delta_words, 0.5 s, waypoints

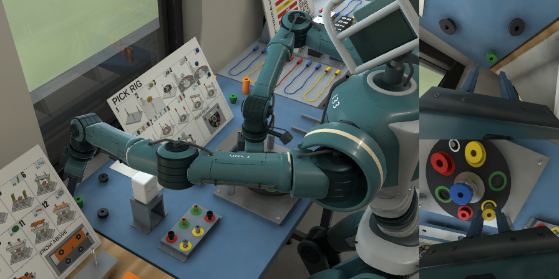R 111 908 985, 0 100 1, -6 1 -100, 26. L -372 898 916, -34 94 2, -6 0 -100, 43. Base. Camera 1780, -1 63 78, 100 1 0

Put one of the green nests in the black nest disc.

R left 1 down 9 away 1 close 12 L right 1 down 22 tipaway 0 B500500500
